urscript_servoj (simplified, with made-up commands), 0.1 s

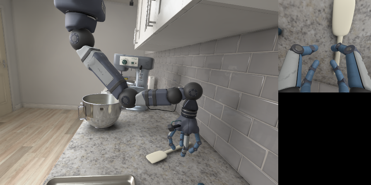R joints -67 41 72 1 -113 -96, 195 467 47, -1 0 -100, -95 30 1, 54, tips 0 -35 146, 35 0 147, 0 35 147, -35 0 147. Torso joints 523. Base. Camera 702 198 396, -97 12 -22, 10 99 9
servoj([-1.1743, 0.7118, 1.2590, 0.0134, -1.9710, -1.6764])
rq_move(163)
set_thumb([0.000, -0.035, 0.146])
set_index([0.035, 0.000, 0.147])
set_middle([0.000, 0.035, 0.147])
set_ring([-0.035, 0.000, 0.147])
set_torso([0.523])
set_base([0.000, 0.000, 0.0000])

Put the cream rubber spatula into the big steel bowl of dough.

servoj([-1.1775, 0.7022, 1.2618, 0.0154, -1.9655, -1.6750])
set_thumb([0.000, -0.035, 0.147])
